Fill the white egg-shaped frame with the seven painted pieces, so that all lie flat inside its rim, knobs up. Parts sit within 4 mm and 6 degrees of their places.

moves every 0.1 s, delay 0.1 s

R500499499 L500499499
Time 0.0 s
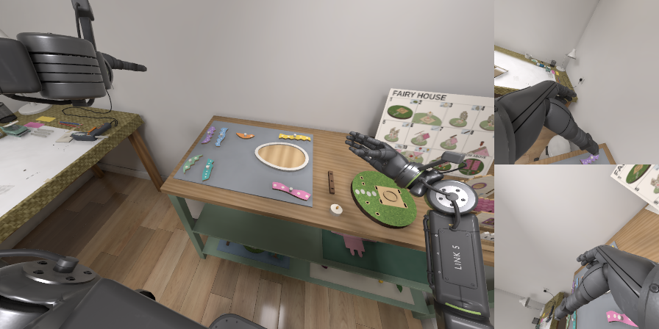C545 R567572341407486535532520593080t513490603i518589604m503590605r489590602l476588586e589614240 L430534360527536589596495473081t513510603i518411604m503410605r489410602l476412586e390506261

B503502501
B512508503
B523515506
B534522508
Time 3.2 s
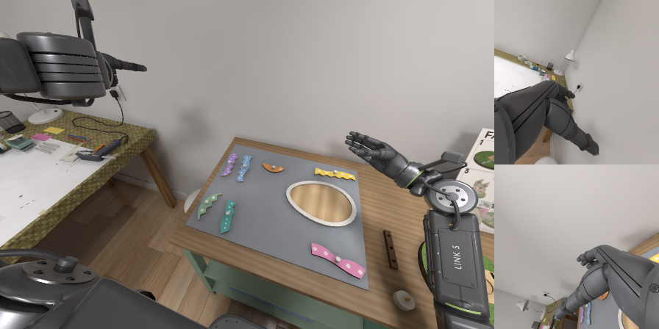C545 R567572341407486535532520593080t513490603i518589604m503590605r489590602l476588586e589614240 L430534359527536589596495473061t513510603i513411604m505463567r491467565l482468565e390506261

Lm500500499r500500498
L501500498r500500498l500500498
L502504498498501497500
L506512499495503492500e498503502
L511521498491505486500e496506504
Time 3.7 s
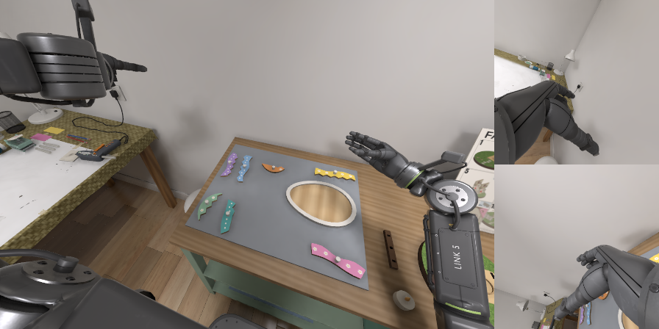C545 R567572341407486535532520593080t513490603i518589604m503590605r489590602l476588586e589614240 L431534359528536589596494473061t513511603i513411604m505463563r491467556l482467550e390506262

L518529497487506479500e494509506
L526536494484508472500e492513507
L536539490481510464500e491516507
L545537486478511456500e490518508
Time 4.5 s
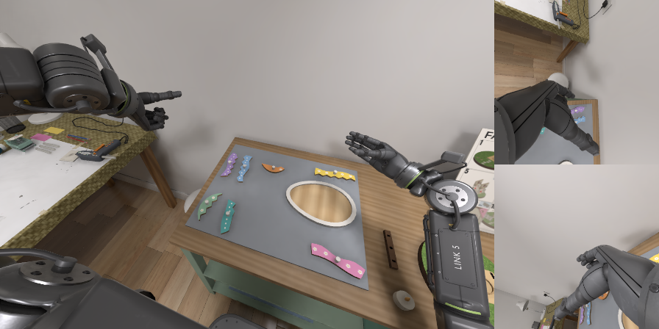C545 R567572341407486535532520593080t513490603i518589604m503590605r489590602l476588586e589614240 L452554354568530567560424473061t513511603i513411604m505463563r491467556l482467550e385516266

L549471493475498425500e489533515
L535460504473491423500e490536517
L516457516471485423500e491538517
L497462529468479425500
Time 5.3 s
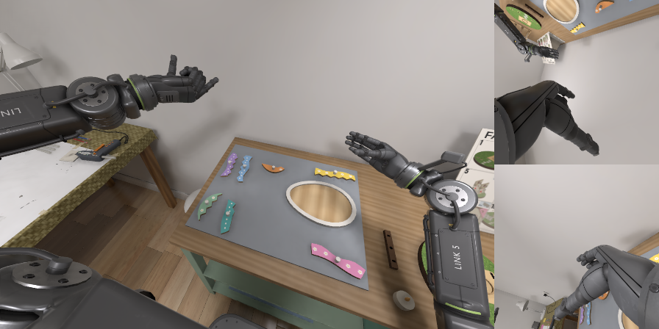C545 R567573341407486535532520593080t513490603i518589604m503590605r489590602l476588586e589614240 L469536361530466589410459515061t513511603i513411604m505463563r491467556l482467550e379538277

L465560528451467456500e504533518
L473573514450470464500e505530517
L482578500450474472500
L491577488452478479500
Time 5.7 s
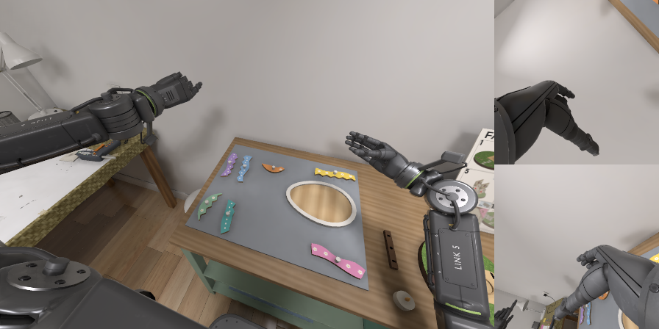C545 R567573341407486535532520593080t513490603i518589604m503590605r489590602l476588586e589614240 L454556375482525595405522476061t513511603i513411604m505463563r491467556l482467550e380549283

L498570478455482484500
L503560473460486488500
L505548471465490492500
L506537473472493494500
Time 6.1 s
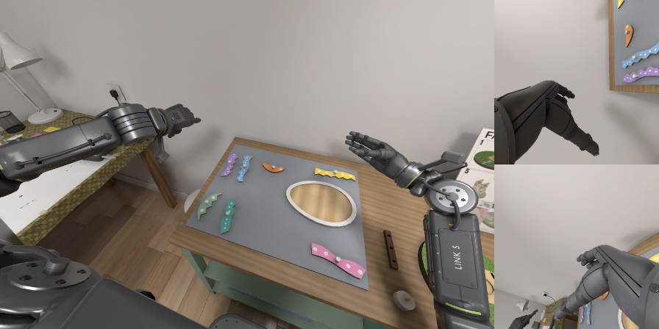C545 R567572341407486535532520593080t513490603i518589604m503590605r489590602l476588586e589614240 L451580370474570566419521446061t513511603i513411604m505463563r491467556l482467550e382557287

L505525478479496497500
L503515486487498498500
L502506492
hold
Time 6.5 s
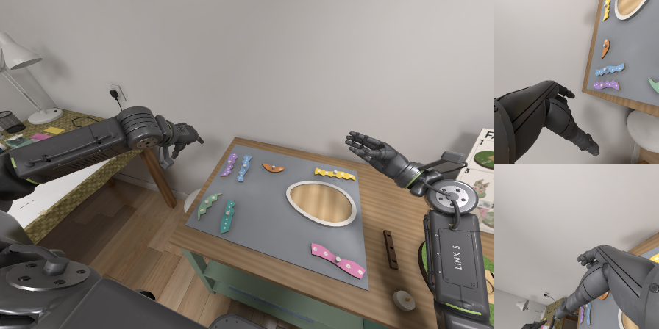C545 R567572341407486535532520593080t513490603i518589604m503590605r489590602l476588586e589614240 L453594360475590536425506435061t513511603i513411604m505463563r491467556l482467550e384561289

hold
L500499499
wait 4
L500498498
hold
hold
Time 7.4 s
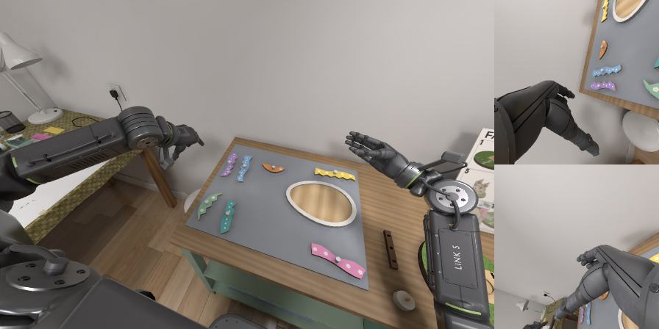C545 R567572341407486535532520593080t513490603i518589604m503590605r489590602l476588586e589614240 L453594360476591535425505434061t513511603i513411604m505463563r491467556l482467550e384561289

hold
L513504502t500497501i500502501
L527510507t500492501i500508501e522536524
L543516513500499500500t500489501i500511501e538550536
L555520516t500488500i500512500e548547541
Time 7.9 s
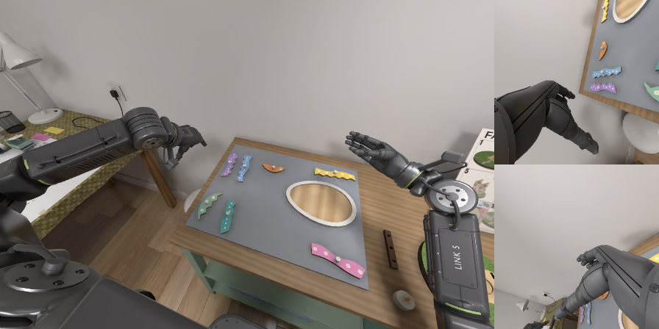C545 R567572341407486535532520593080t513490603i518589604m503590605r489590602l476588586e590614240 L457595361476591535425505434056t513507604i513415605m505463563r491467556l482467550e387567292

L562521517t500489500e552534542
L564522517t500488500i500509499e553522540
L564522517t500493500i500505500e553513537
L564522517t500495500i500506500e555513532
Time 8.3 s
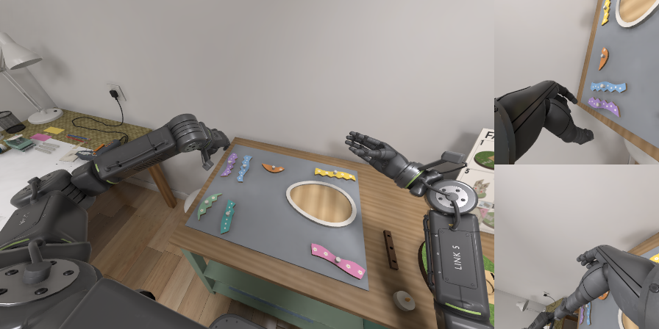C545 R567573341407486535532520593080t513490603i518589604m503590605r489590602l476588586e589614240 L476603367475591534425504433034t513492605i513428605m505463563r491467556l482467550e403580306

L563522518t500501500i500501500
L563522518t500492499i500510499m500500499r500499499l501500499
L563523518t500499500i500502500m499500500l501500500
L562523518t500493499i500507499m500500499
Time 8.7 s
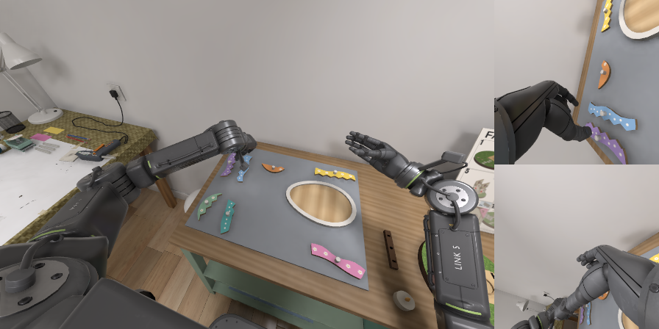C545 R566572341407486535532520593080t513490603i518589604m503590605r489590602l476588586e589614240 L495610373475591534425504434028t513489605i513433605m505463563r491467556l482467550e423585316

L559523517t500501500i500497500m500500501
L554522515
L541518511
L527513508
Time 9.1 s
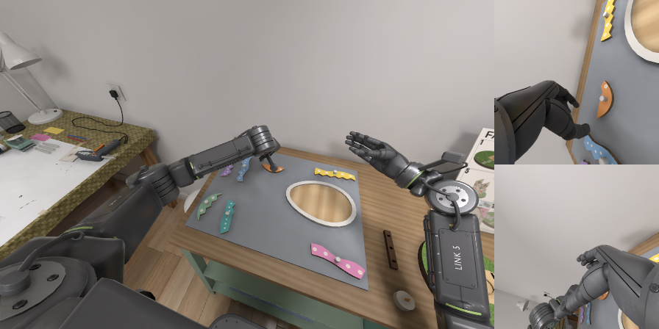C545 R566572341407486535532520593080t513490603i518589604m503590605r489590602l476588586e589614239 L519619380475591534425504434022t513485604i513436605m505463563r491466555l482467550e444588319

L514508504m500500499
Lt500501500
hold
hold
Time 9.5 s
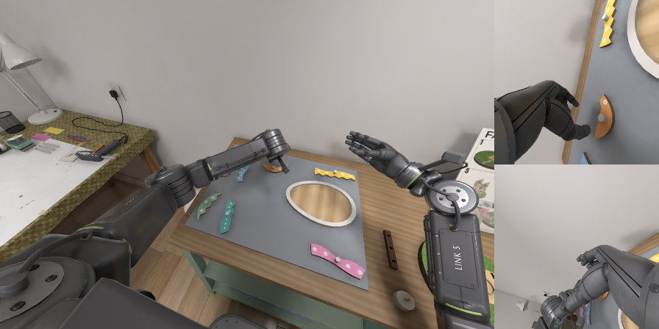C545 R566572341407486535532520593080t513490603i518589604m503590605r489590602l476588586e589614239 L527623382475591534425504434024t513486604i513435605m505463562r491466555l482467550e452589319

hold
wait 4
L498499500
hold
hold
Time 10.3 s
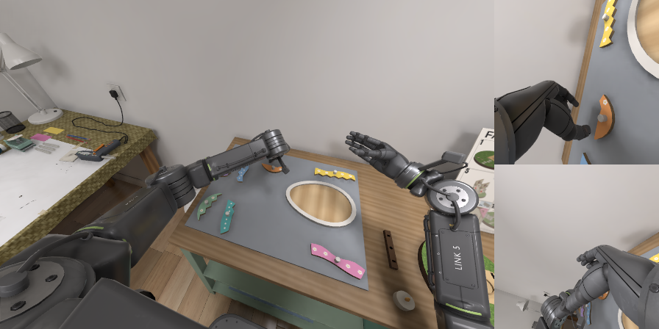C545 R566572341407486535532520593080t513490603i518589604m503590605r489590602l476588586e589614240 L526623382475591534425505434025t513486604i513435605m505463562r491466555l482467550e452589319

hold
L499505497
L499510495
L498514494
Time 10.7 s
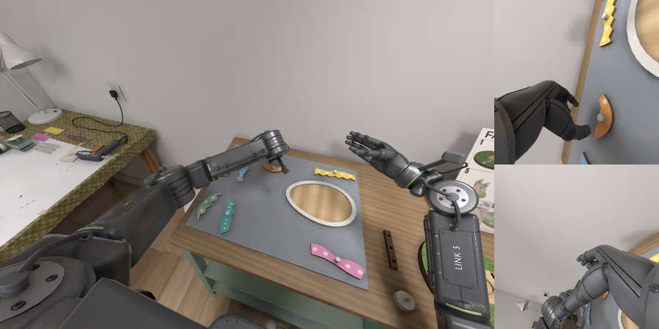C545 R566572341407486535532520593080t513490603i518589604m503590605r489590602l476588586e589614240 L526623382475591534425505434025t513486604i513435605m505463562r491466555l482467550e452589319

L498514495
L499510496
hold
hold
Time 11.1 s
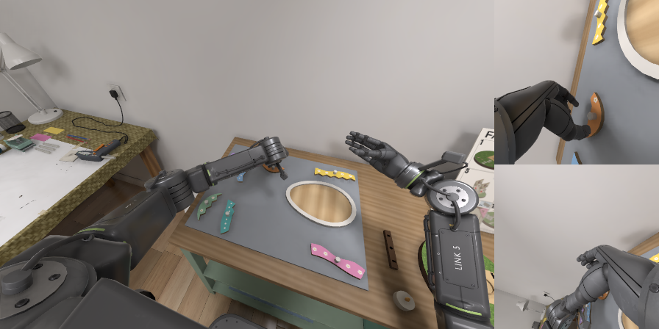C545 R566572341407486535532520593080t513490603i518589604m503590605r489590602l476588586e589614240 L526628380475591534425505434025t513486604i513435605m505463562r491466555l482467550e451592318

L499499499
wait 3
L500505499t500498500i500502500
L500510499t500495500i500504500
L500512499
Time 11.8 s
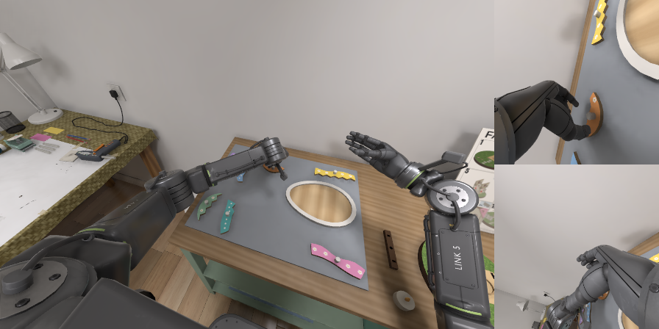C545 R566572341407486535532520593080t513490603i518589604m503590605r489590602l476588586e589614240 L526629380475591534425505434024t513486604i513435605m505463562r491466555l482467550e451592317

L500510499t500496500i500503500
L499506499t500497500i500503500
L499503499t500497500
L499501499t500497500i500503500
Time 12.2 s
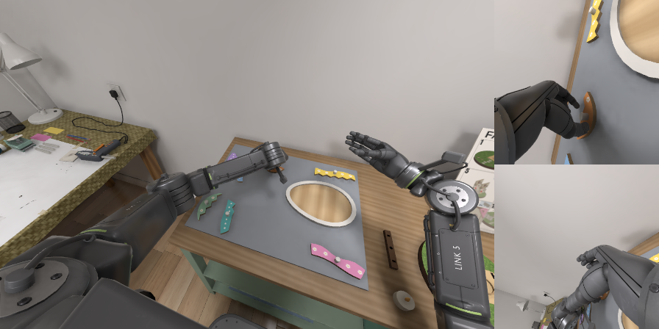C545 R566572341407486535532520593080t513490603i518589604m503590605r489590602l476588586e589614240 L526632380475591534425505434017t513481604i513439605m505463562r491466555l482467550e452593317

Lt500497500i500503500
Lt500497500
Lt500496500i500503500
hold
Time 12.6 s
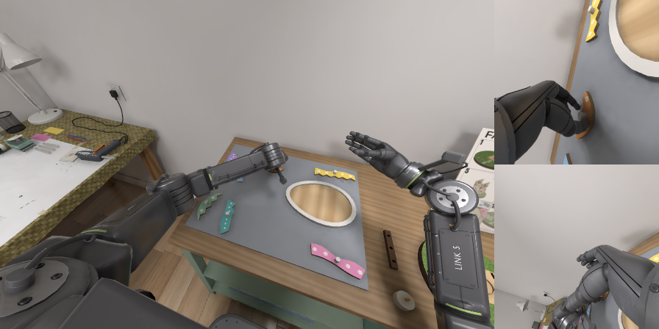C545 R566572341407486535532520593080t513490603i518589604m503590605r489590602l476588586e589614240 L526633380475591534425505434011t513477604i513443605m505463562r491466555l482467550e452594316

Lt500497500i500503500
Lt500496500i500503500
hold
Lt500496500i500503500
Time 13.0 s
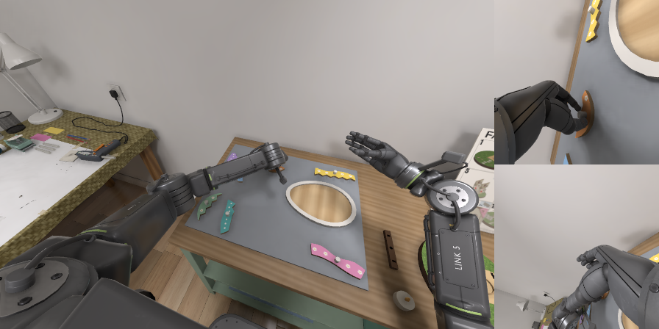C545 R566572341407486535532520593080t513490603i518589604m503590605r489590602l476588586e589614240 L526633380475591534425505434006t513474604i513446605m505463562r491466555l482467550e452594316

Lt500496500i500503500
Lt499500500i499501500
Lt500499499l500500499
L499497499m500500499r500500499
L499493499t500497499i500502499
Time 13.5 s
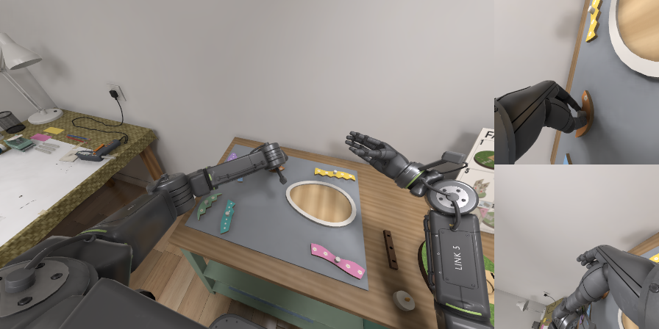C545 R566572341407486535532520593080t513490603i518589604m503590605r489590602l476588586e589614240 L526633380475591534425505434004t513471604i513447605m505463562r491466555l482467550e452594316

L499486499500501500500m500500498r500500499l500500499e498492505
L499478499500504500500r500500499
L500473497500511500500t500498500i500502500
L502473493500520500500
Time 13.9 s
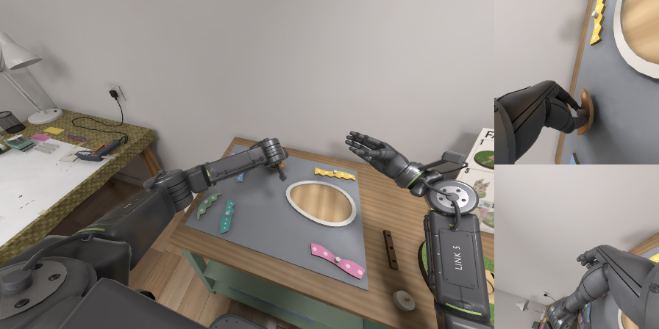C545 R566572341407486535532520593080t513490603i518589604m503590605r489590602l476588586e589614240 L526629380476591535424505435002t513470604i513448605m505463560r491466554l482467549e450592318

L504478487500527500500
L506483482500531500500
L507489478500533499500
L508493476500533499500
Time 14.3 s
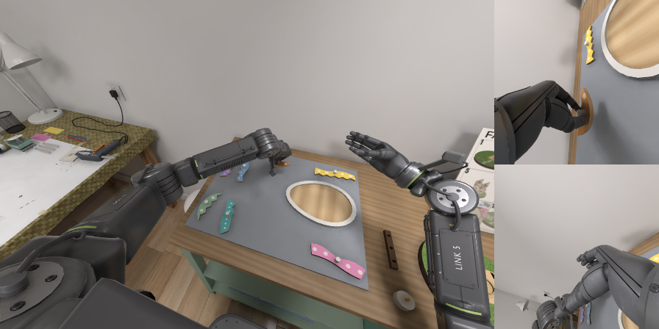C545 R566572341407486535532520593080t513490603i518589604m503590605r489590602l476588586e589614240 L528621376488590541407504463002t513470604i513448605m505463560r491466554l482467548e444588320

L509496476500533499500
L510499476500533500500
L510501476500534500500
L510502476499534500500
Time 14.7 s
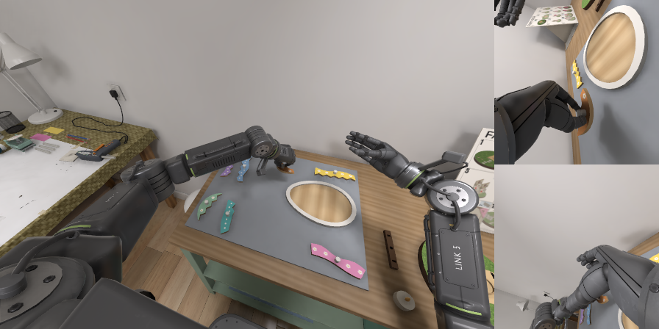C545 R566572341407486535532520593080t513490603i518589604m503590605r489590602l476588586e589614240 L532620368505590543400504502002t513470604i513448605m505463560r491466554l482467548e440585320

L510502476499533499500
L510502476499533499500
L510502476499533499500
L510503476500533500500
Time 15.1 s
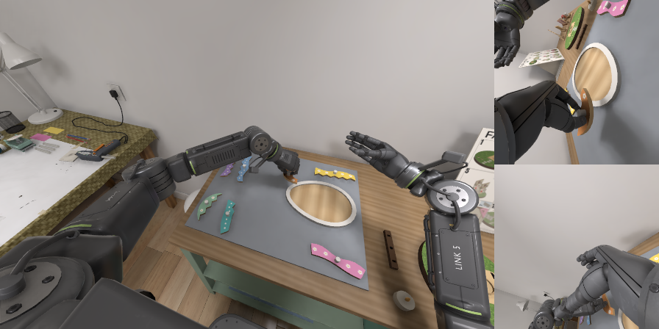C545 R566572341407486535532520593080t513490603i518589604m503590605r489590602l476588586e589614240 L536621360521590537409505541002t513470604i513448605m505463560r491466554l482467548e440585321

L510504477500532500500
L510504479500531500500
L508504482500526500500
L506503487500520500500
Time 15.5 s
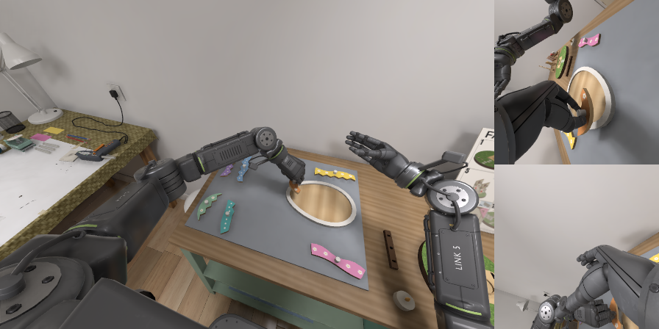C545 R566572341407486535532520593080t513490603i518589604m503590605r489590602l476588586e589614240 L540622352534590526431505572002t513470604i513448605m505463560r491466554l482467548e447586321

L503502491500512500500
hold
hold
L499500499
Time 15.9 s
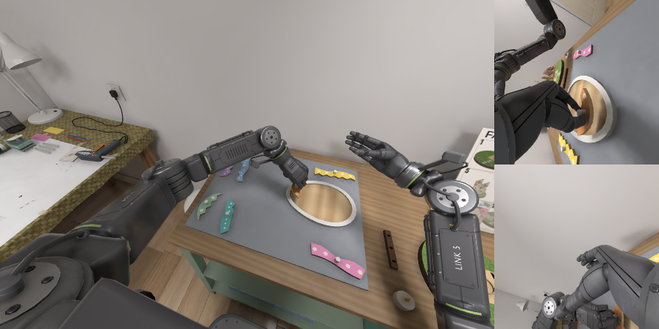C545 R566572341407486535532520593080t513490603i518589604m503590605r489590602l476588586e589614240 L541623349537590521442505581002t513470604i513448605m505463560r491466554l482467548e451586321

hold
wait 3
L500509498505501497500e495503498
L500518497509501494500
L500522497508501494500
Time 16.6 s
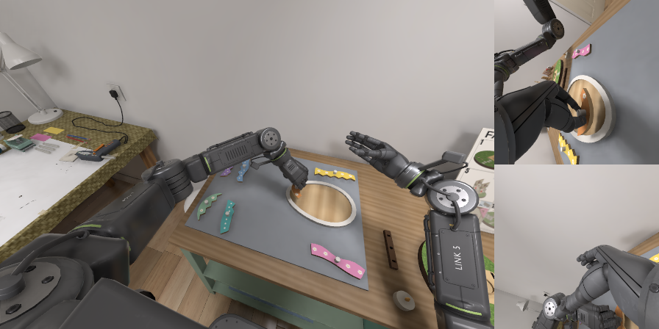C545 R566572341407486535532520593080t513490603i518589604m503590605r489590602l476588586e589614240 L541625349539589524442503582002t513470604i513448605m505463560r491466554l482467548e451586321

L499520498
L499513499
L498508499
L497503500
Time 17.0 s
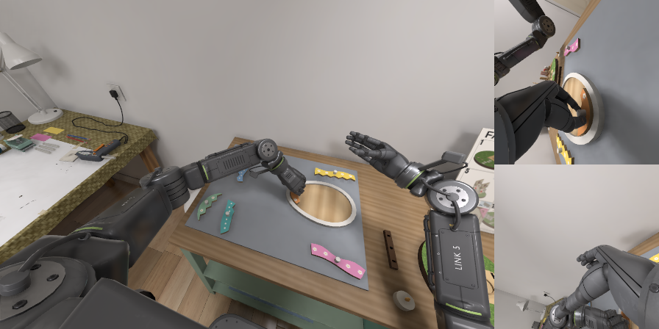C545 R566572341407486535532520593080t513490603i518589604m503590605r489590602l476588586e589614240 L541631349543586528443502582002t513470604i513448605m505463560r491466554l482467548e449590319

L496501500
hold
hold
hold
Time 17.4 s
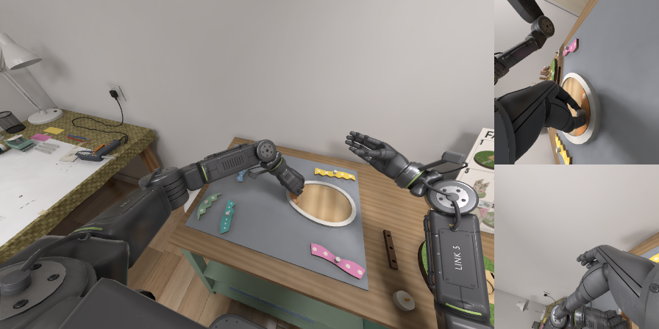C545 R566572341407486535532520593080t513490603i518589604m503590605r489590602l476588586e589614240 L541632349543586528443502582002t512470604i513448605m505463560r491466554l482467548e448590318

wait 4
R499498499500500501500
R499493498500500504500e502499500
R499483495501499511500e505497499
R500470492501498520500e510494497
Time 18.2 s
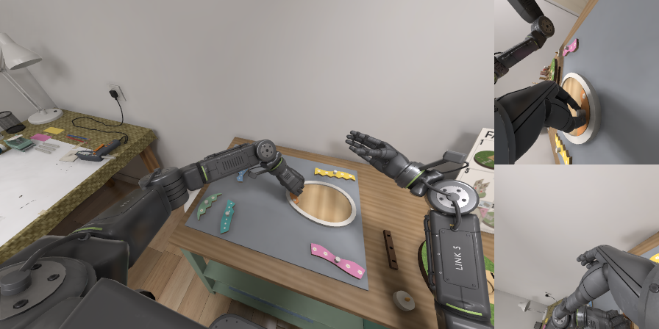C545 R566571340408483535532521593080t513490603i518589604m503590605r489590602l476588586e589614240 L541632349543586528443502582002t512470604i513448605m505463560r491466554l482467548e448590318

R502458488500496530500e514492495
R505447484498494539500e518489494
R509440481496490549500e521486492
R514438478492486559500e524483489
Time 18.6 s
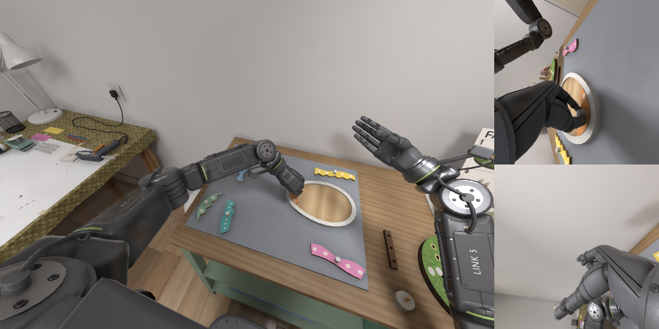C545 R568555336419451531517530594080t513490603i518589604m503590605r489590602l476588586e594611238 L541632349543586528443502582002t512470604i513448605m505463560r491466554l482467548e448590318

R522441478487482568500e526480487
R529450481482477575500e528478484
R534464486476474582500
R538484494471473586500
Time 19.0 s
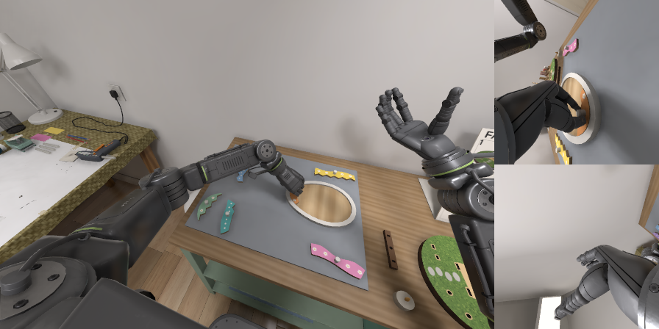C545 R578534329473409530466539586080t513490603i518589604m503590605r489590602l476588586e603604233 L541632349543586528443502582002t512470604i513448605m505463560r491466554l482467548e448590318

R540506501467476586500
R542526505465483581500
R546540504463491572500
R548548500463498561500e524462471
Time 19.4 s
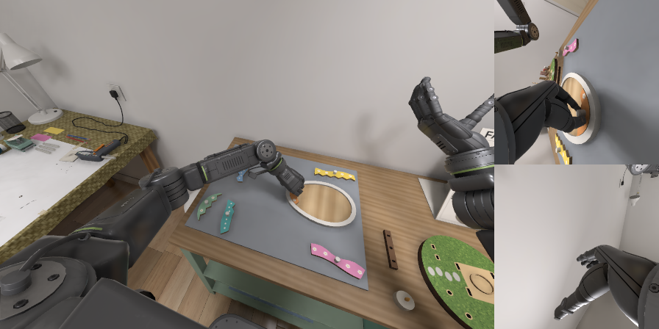C545 R593535330539431561422510562080t513490603i518589604m503590605r489590602l476588586e613594225 L541632349543586528443502582002t512470604i513448605m505463560r491466554l482467548e448590318

R547551493464503553500e520461472
R542551485465507548500e517462472
R534549477465509544500e514461473
R526547470466510542500
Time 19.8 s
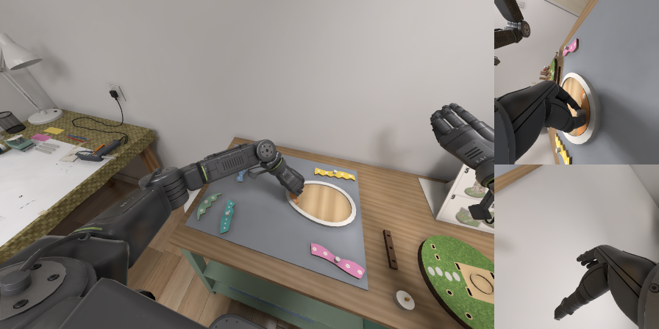C545 R612557329566509575428481566080t513490603i518589604m503590605r489590602l476588586e620581215 L541632349543586528443502582002t512470604i513448605m505463560r491466554l482467548e448590318

R518543465467512540500
R511540461468514539500
R505536459470515536500e503473485
R501531460473515533500e502475486
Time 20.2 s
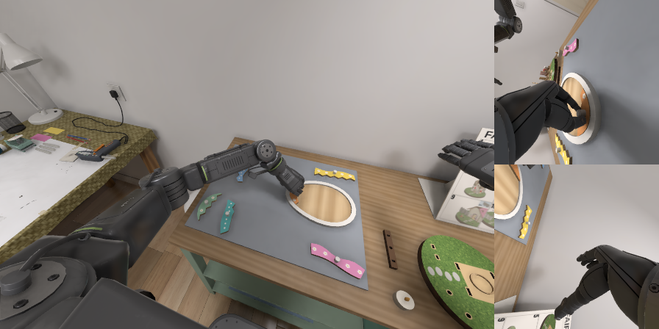C545 R618575316557565550449480584080t513490603i518589604m503590605r489590602l476588586e623568206 L541632349543586528443502582002t512470604i513448605m505463560r491466554l482467548e448590319

R498525463476514528500e501481490
R496518468480513523500e501486492
R496512475485510517500 Lt501499500
R496507483490507510500
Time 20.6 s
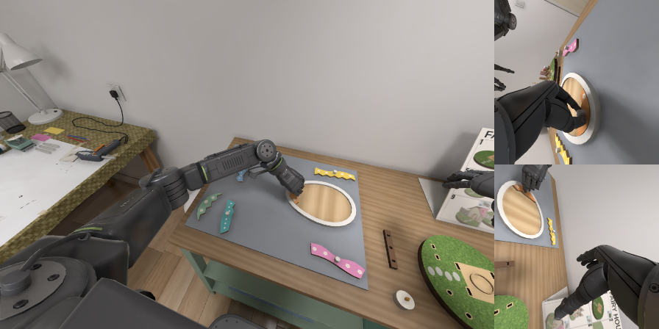C545 R618584304539589524467489594080t513490603i518589604m503590605r489590602l476588586e624560201 L541632349543586528443502582002t512470604i513448605m505463560r491466554l482467548e448590319

R497503491495503505500
hold
hold
hold
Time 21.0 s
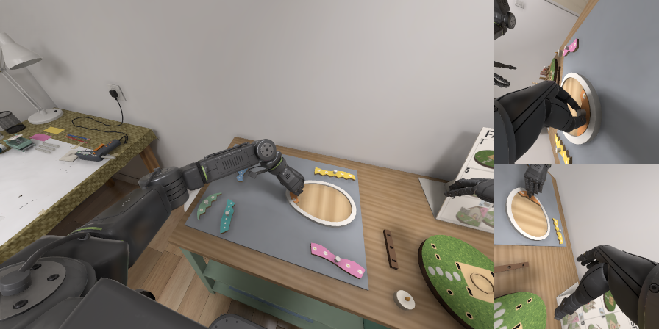C545 R617586300532594514474495596080t513490603i518589604m503590605r489590602l476588586e624558200 L541632349543586528443502582002t512470604i513448605m505463560r491466554l482467548e448590319

hold
hold
R498498499
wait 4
L499500500500500501500i500501500
L499499500t500501500i500499500
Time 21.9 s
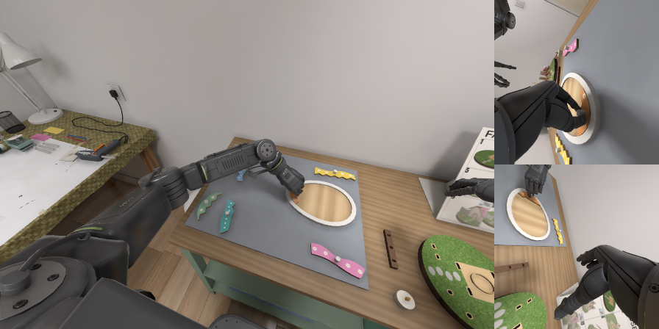C545 R617585300532594514473495596080t513490603i518589604m503590605r489590602l476588586e624558200 L541632349543586528443502582002t512470604i513448605m505463560r491466554l482467548e448590319

L499498500t500502500
L499490499t500503500i500498500
R498499499 L497480499499501500500t500503500i500497500
L486471495498504502500t500506500i500494500
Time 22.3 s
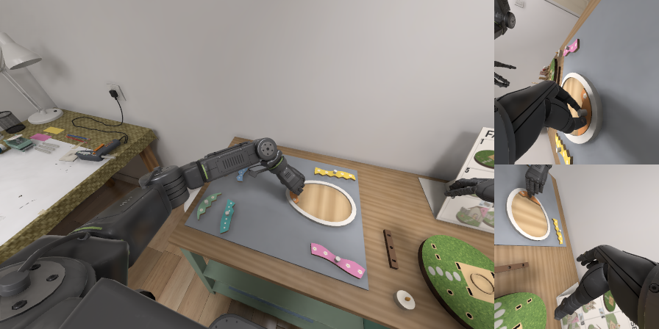C545 R617585300532594514473495596080t513490603i518589604m503590605r489590602l476588586e624558200 L540630349542586528443501582005t512472604i513446605m505463560r491466554l482467548e448590319

L472468490496508505500t500512500i499490500m500500501r500500501l500500501e482481507
L457476485495511507500t500512500i499490500m500500502e471476507
L448488481494512507500i500495500r500500501e463472506
L443498479494512508500r500500501e460471504
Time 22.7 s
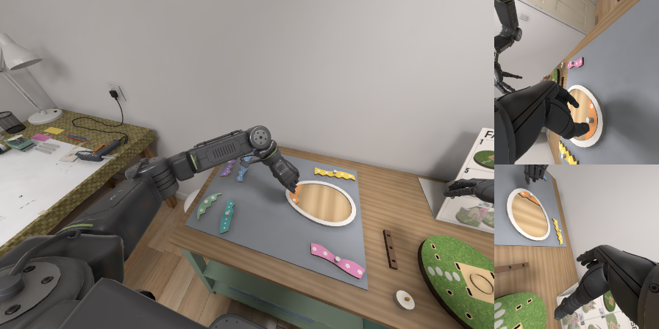C545 R616586300532594514473495596080t513490603i518589604m503590605r489590602l476588586e624558200 L531621346539590521450501587021t512484604i512436605m505463561r491466555l482467549e442584321

L442503479494512508500m500500501e461469502
L442505479494512508500l501500501e463469499
L442505478494512508500e467468498
L441505478495513509500e469468496
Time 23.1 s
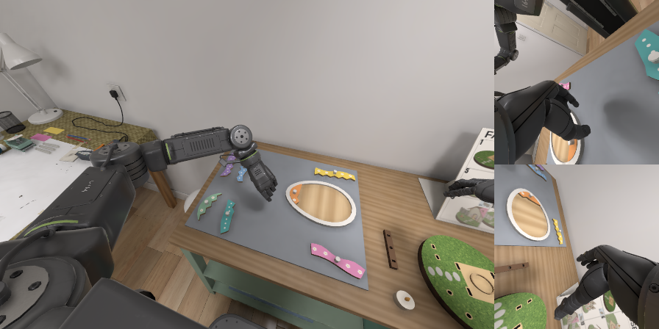C545 R616586300532594514473495596080t513490603i518589604m503590605r489590602l476588586e624558199 L511622338533594510463503593024t512486604i513435605m505463562r492466555l482467550e428574322

L442506478495512509500e473470495
L445507479496512509500e475473493
L450509480496510508500e481477494
L461509485497508506500e488482496
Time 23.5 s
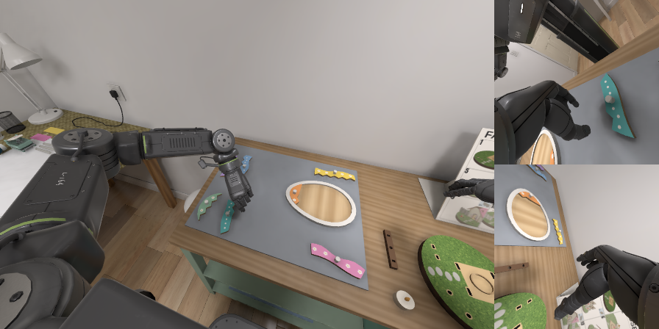C545 R617586300532594514473495596080t513490603i518589604m503590605r489590602l476588586e624558200 L492625331524597502476504597024t512486604i513435605m505463562r492466555l482467550e417563320

L474509490498506505500
L486506494
hold
hold
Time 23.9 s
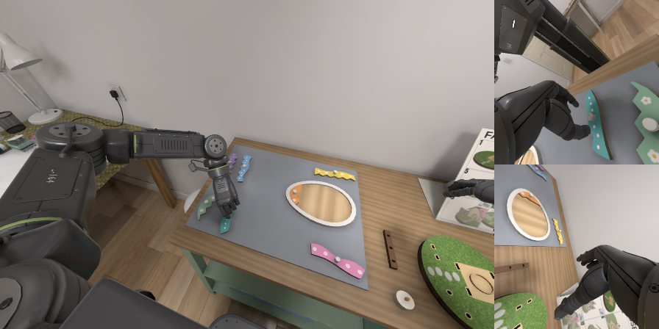C545 R617586300532594514473495596080t513490603i518589604m503590605r489590602l476588586e624558200 L483628328519598499482505598024t512486604i513435605m505463562r492466555l482467550e413559319

hold
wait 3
L499506499t501495500i500505500
L498512498
L498514498t500495500i500505500
